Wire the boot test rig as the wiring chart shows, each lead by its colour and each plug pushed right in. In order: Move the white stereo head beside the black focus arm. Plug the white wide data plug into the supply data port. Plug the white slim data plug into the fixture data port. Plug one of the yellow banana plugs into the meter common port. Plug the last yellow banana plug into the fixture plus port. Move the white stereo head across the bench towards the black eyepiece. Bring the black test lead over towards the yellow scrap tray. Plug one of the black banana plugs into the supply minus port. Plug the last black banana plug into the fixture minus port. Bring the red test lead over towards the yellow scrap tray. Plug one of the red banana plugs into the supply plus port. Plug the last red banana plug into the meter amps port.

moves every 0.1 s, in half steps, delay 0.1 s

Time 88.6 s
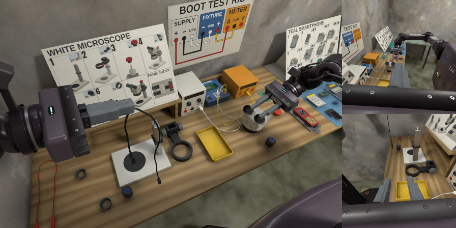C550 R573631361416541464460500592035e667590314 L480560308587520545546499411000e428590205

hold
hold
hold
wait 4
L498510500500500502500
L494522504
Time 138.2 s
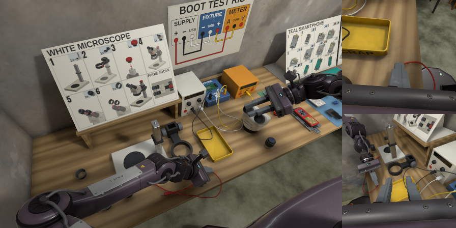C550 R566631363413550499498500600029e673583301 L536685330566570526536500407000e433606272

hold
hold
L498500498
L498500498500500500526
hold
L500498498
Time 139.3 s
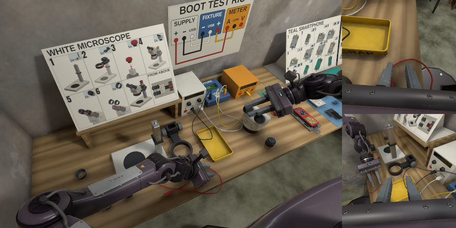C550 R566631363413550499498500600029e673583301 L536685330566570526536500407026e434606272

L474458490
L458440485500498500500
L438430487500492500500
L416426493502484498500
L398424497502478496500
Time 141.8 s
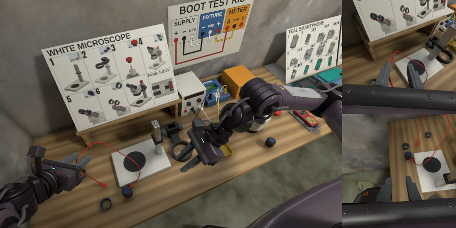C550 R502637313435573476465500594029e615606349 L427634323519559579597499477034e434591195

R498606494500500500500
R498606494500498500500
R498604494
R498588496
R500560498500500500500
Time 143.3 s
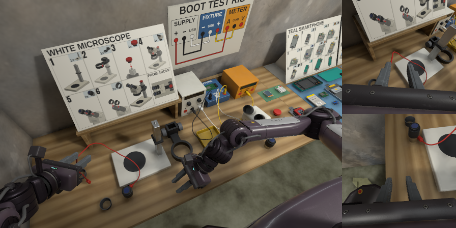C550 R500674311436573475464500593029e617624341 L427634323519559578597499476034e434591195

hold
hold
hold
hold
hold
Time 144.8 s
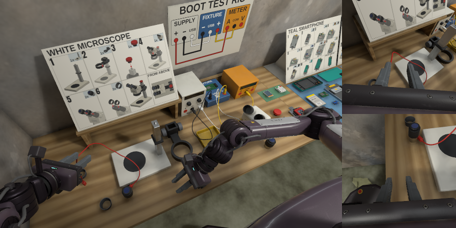C550 R500674311436573475464500593029e617624341 L427634323519559578597499476034e434591195

hold
hold
hold
hold
hold
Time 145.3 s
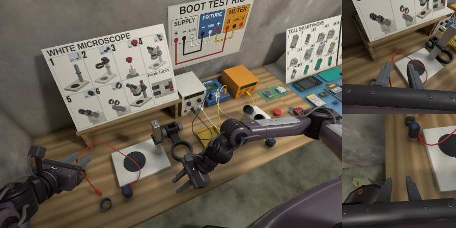C550 R500674311436573475464500593029e617624341 L427634323519559578597499476034e434591195

hold
hold
hold
hold
hold
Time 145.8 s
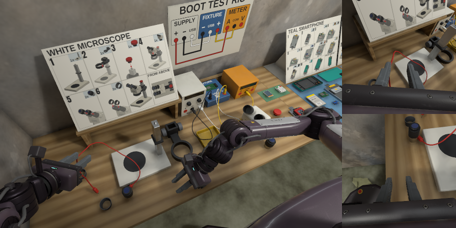C550 R500674311436573475464500593029e617624341 L427634323519559578597499476034e434591195

hold
hold
hold
hold
hold
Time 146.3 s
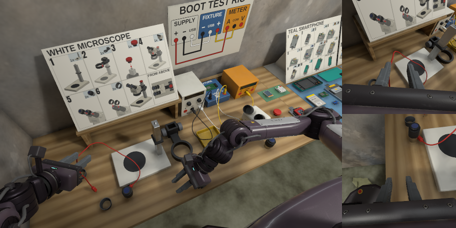C550 R500674311436573475464500593029e617624341 L427634323519559578597499476034e434591195

hold
hold
hold
hold
hold
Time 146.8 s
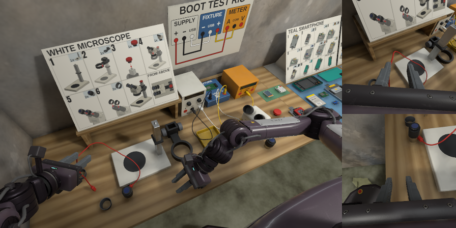C550 R500674311436573475464500593029e617624341 L427634323519559578597499476034e434591195

hold
hold
hold
hold
hold
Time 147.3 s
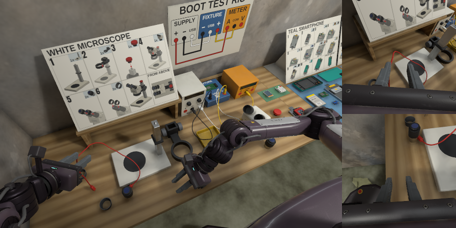C550 R500674311436573475464500593029e617624341 L427634323519559578597499476034e434591195

R514490502 L502486500502502500496
R528476508 L502470500504504498488
R548460519 L504448500508508496500
R564450527 L504426500510512496482
R574450535500502502500 L502406502514514496500
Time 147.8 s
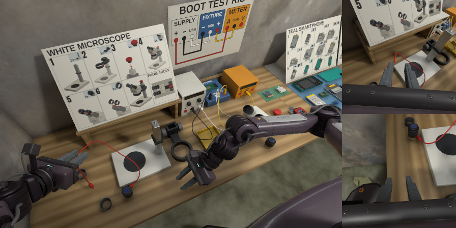C550 R505670313436573475464500593029e623621341 L427628323523556580596499473022e434591195

R577454543498504506500 L502394502516516494495
R579458549498504508500 L500388502516516492500
R581460551498506510500 L502388502516516492500
R583460553498506510500 L502388502516516492500
R583460553496506510500 L502388502516516492500
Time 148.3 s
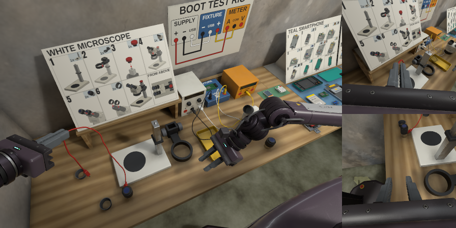C550 R526657326431569477468499595029e648608333 L427600324538542582591498459003e432590198

R583460555496506510500 L502388502518516492500
R583460555498504510500 L506394500518516494500
R583462555498504508500 L520410494516518494500
R583462555496506508500 L538430486512520494500
R581462551496506510500 L558454479508526496500
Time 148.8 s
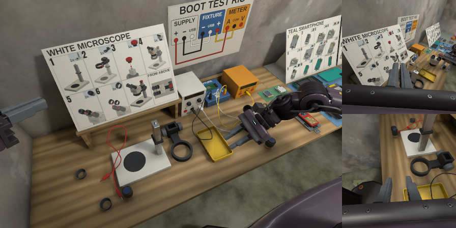C550 R549646341425562479473499596029e666594315 L428571324553527581584499445003e428588206

R575464547498506510500 L572474473504532498500
R556474535498504506500 L582488471504534498500
R536484522498502504500 L584494471504532496500
R516492510 L576498475502526498500
L568500479500522500500
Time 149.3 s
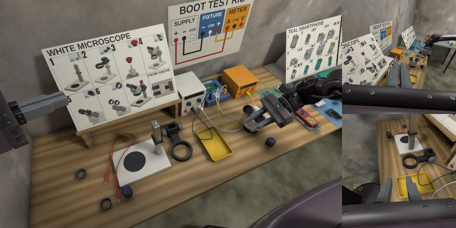C550 R566638352420556481477500597029e672586305 L448564317574521564565500424003e428587207

R500498498 L562502483500518500500
L560504487500514500500
L554504489498514502500
R502500498 L548506491498514502500
L546514495500512502500
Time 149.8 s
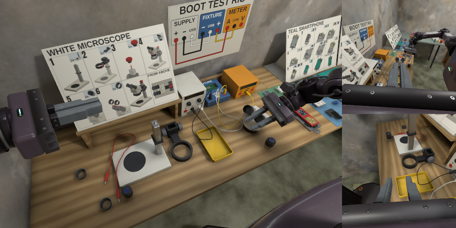C550 R567638352420556481477500597029e672586304 L464565313583522551552500415003e428588206

L540520499500508502500
L530520498500506502500
L522516498500506500500
L512508498
hold
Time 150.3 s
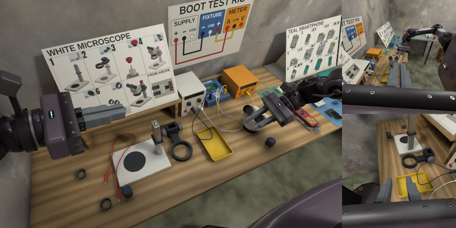C550 R567638352420556481477500597029e672586304 L474570313587523543545500411003e428588206

hold
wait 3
L500498496
hold
hold
hold
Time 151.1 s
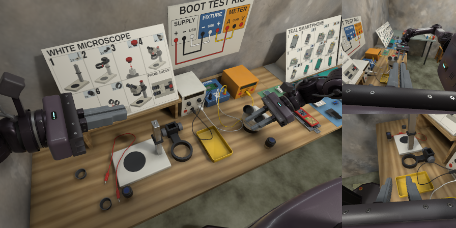C550 R567638352420556481477500597029e672586304 L474570313587523543544500410003e428588206

L492516500496494504506
L482538500490486508520
L468568502484478512500
L454594501480468516532
L446606501480462518500
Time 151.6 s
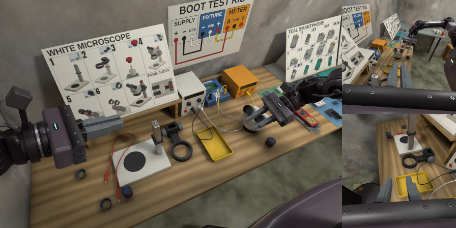C550 R567638352420556481477500597029e672586304 L469581314579533551556496417013e429588203

L444608501478460518520
L444608501478460516500e516504472
L442608501480458516500
L442608501482456516500
L442606499484456516500
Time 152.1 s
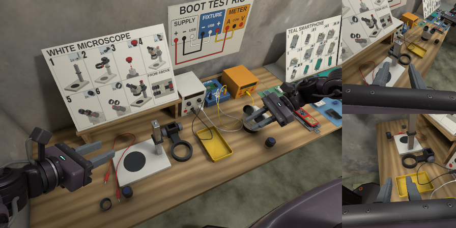C550 R567638352420556481477500597029e672586304 L453612315549555568584493446040e435589194

L442604497488456514500
L446596497490458514500e510496490
L460572497492468510500e500502496
L474546498494478506500
L488522498
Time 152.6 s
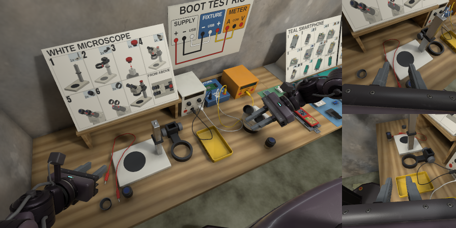C550 R567638352420556481477500597029e672586305 L439636315517566573598499479040e438587189

L498504498500496502500
hold
hold
L502508510500504500497
L504520522500506500490
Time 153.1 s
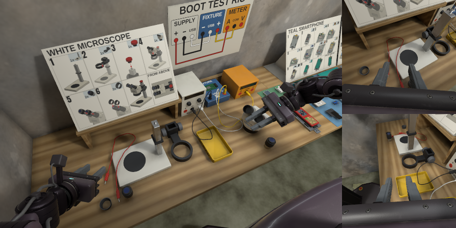C550 R567638352420556481477500597029e672586305 L438638315514567573598500482040e438587189

L508538538498510502500
L507552554496514502484
L509562564496516502500
L511566566498518502500
L511566566498518502500
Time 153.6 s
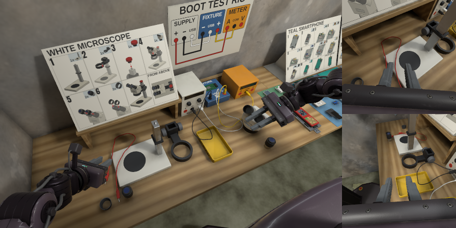C550 R567638352420556481477500597029e672586305 L440652329522569569595500470024e429588204

L511564566498518500500
L511562564498516500500
L509558556498514502500
L507540542500512502500
L506522526500508500500
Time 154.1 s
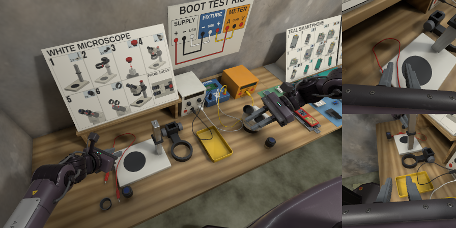C550 R567638352420556481477500597029e672586304 L443669346532571563589500455024e422594229

L502510508
hold
L500498498
hold
hold
hold
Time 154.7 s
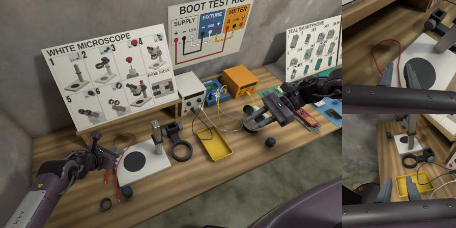C550 R567638352420556481477500597029e672585304 L443671349534571562588500453024e422595234

L506512508500500500494
L510524518
L514534522
L512536522502500502500
L510534514
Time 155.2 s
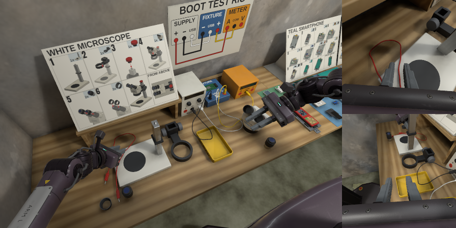C550 R567638352420556481477500597029e672586304 L445676352534571562588499453018e422598238

L506526506
L502514500
hold
hold
hold
L500502498
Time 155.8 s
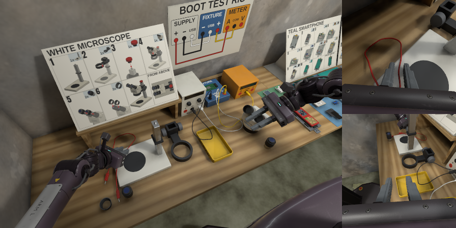C550 R567638352420556481477500597029e672585304 L446682355533570563588500453018e423600242

L500504498
L500506498
L500508500
L500510500
L500500498
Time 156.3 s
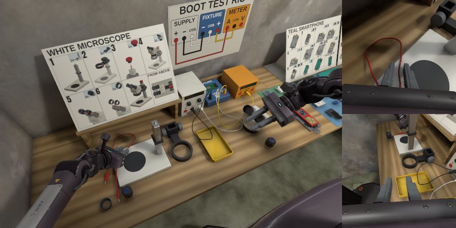C550 R567638352419556481477499597029e672585304 L446682355533570563588501453018e423601242

hold
hold
hold
hold
hold
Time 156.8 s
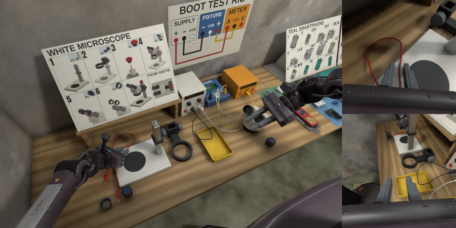C550 R567638352420556481477500597029e672586304 L446682355533570563588500453018e423600242

L502500500500500500482
hold
hold
hold
hold
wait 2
